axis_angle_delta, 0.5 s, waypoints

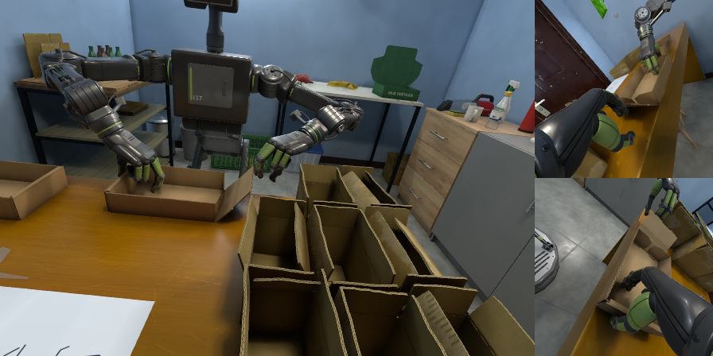R 530 -93 21, 1 -9 -100, 5 100 -9, 57, tips 15 10 124, 23 81 126, 6 84 125, -10 40 66, -21 39 60. L 507 223 71, 23 -36 -91, -57 70 -42, 36, tips 15 -22 124, 22 -72 125, 6 -74 125, -10 -40 65, -22 -39 59. Base. Camera 1134 190 384, -89 5 -46, 0 99 11

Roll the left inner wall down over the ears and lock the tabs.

right position: -0.1 -0.1 -1.0; rotation: -0.97 0.17 0.16 1.2; gripper: 6.2; thumb: 0.0 0.0 0.0; index: 0.1 1.0 -0.1; middle: 0.0 -0.1 0.0; little: 0.0 0.0 0.0
left position: 1.2 -7.1 1.1; rotation: -0.60 -0.51 -0.62 18.2; gripper: 4.7; thumb: 0.0 0.5 0.0; index: 0.2 -0.9 0.1; middle: 0.0 -0.3 0.0; ring: -0.1 0.0 0.1; little: 0.1 0.0 0.1
base: -0.1 0.0 -0.1
